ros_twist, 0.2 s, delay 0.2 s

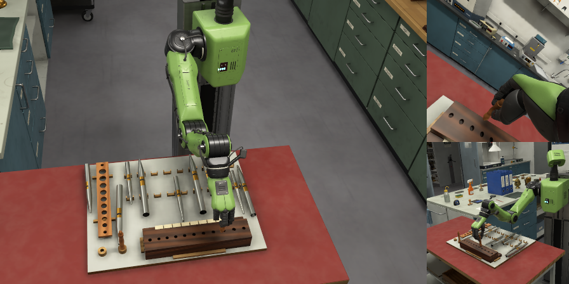R 714 -218 1060, 3 -1 -100, 99 -14 3, 7, tips 15 36 124, 24 60 126, 6 56 125, -10 37 62. Base. Camera 1490 -590 2167, -67 28 -68, 32 94 6

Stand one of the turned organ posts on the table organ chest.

twist: {linear: {x: -0.021, y: 0.107, z: -0.034}, angular: {x: 0.02, y: 0.05, z: 0.25}}
gripper: {position: 0.000}
thumb: {thumb_x: 0.000, thumb_y: 0.000, thumb_z: 0.000}
index: {index_x: 0.000, index_y: 0.000, index_z: 0.000}
middle: {middle_x: 0.000, middle_y: 0.000, middle_z: 0.000}
ring: {ring_x: 0.000, ring_y: 0.000, ring_z: 0.000}
cmd_vel: {linear: {x: 0.000, y: 0.000}, angular: {z: 0.00}}
